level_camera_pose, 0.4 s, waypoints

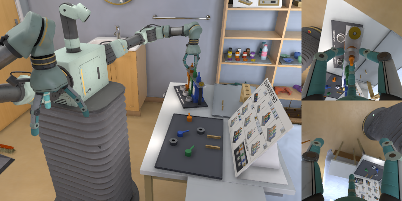R -278 362 601, 0 100 0, 38 0 93, 142, tips 0 -82 147, 71 41 147, -71 41 147. L 256 562 1511, 0 100 0, 72 0 69, 43, tips 0 29 146, 25 -15 146, -26 -15 147. Base. Camera 1537, -1 47 88, 100 2 0
R430590400500600500538500593142t500500500i500500500m500500500 L564641628500600500572500569043t500500500i500500500m500500500 B500500500

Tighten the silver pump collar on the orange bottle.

L564640628500600500475500597043
